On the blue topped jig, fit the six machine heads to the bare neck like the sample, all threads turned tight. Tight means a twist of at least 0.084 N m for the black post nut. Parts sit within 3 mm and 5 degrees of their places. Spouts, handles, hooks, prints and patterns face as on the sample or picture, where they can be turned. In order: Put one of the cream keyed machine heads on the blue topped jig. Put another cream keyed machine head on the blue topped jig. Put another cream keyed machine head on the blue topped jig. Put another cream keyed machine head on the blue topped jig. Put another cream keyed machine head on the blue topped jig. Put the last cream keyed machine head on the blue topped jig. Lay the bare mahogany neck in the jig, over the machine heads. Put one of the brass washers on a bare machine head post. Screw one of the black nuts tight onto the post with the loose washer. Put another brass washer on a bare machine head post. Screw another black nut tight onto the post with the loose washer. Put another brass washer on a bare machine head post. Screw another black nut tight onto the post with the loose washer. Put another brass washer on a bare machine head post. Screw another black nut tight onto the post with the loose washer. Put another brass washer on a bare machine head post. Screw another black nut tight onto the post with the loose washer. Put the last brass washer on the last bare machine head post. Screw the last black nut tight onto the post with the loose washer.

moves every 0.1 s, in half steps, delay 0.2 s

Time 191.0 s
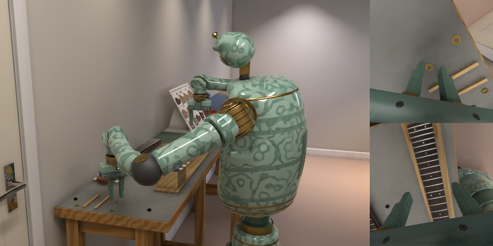C512 R518607741500600500596500473070e591560744 L438639590500600500409500459025e471590526

L500514508
L500522510
L500524508
L500520504
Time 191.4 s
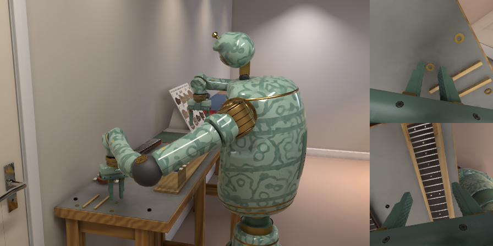C512 R518607741500600500596500473070e591560744 L438641592500600500409500459025e471591527

L500512500
hold
hold
L502504500500500500475
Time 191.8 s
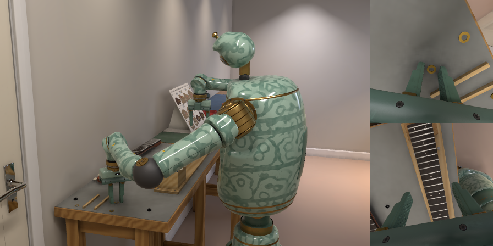C512 R518607741500600500596500473070e591560744 L438645593500600500409500459025e472594528

hold
hold
L498502498
hold
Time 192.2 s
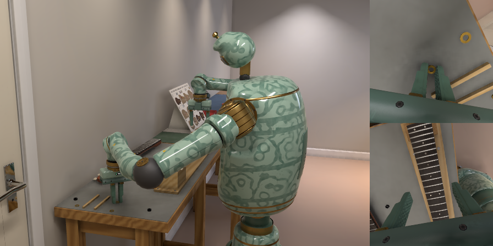C512 R518607741500600500596500473070e591560744 L438645593500600500409500459014e472594528

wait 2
L500494498
L502482500500496500500
L514462512500484500500
L530446526500470500500
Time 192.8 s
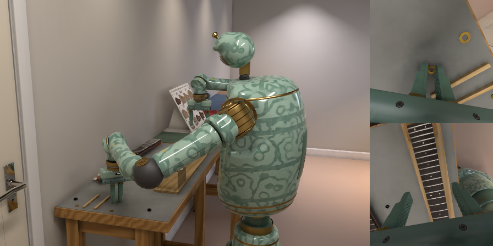C512 R518607741500600500596500473070e591560744 L438645593500600500409500459014e472594528

L546436544500452500500
L560430558500438500500
L566428562500432498500
L568428564502430498500
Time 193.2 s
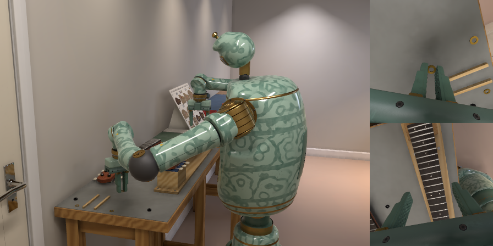C512 R518607741500600500596500473070e591560744 L444634598499600500421500439014e468587530

L570428566502428500500
L572430566500426498500
L576438570500424498500
L580450572502420498500
